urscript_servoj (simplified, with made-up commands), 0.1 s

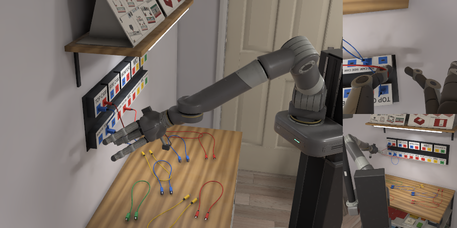R joints -44 47 -48 91 -53 17 10, 850 -16 1155, 74 -46 -49, 59 79 14, 31, tips 0 -32 178, 30 124 157, 0 23 178, -30 125 157. Torso joints 826. Base. Camera 1162 1234 1852, -34 -84 -42, -93 37 1
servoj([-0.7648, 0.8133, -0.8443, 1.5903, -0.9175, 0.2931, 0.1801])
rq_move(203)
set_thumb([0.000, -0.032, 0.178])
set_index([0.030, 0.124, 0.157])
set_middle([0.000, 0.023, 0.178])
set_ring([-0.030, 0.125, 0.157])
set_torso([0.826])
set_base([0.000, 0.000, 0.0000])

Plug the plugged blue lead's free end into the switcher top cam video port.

servoj([-0.8896, 0.8672, -0.9258, 1.6116, -0.9457, 0.3135, 0.2892])
rq_move(218)
set_thumb([0.000, -0.023, 0.176])
set_index([0.030, 0.125, 0.157])
set_base([0.000, 0.000, -0.0023])
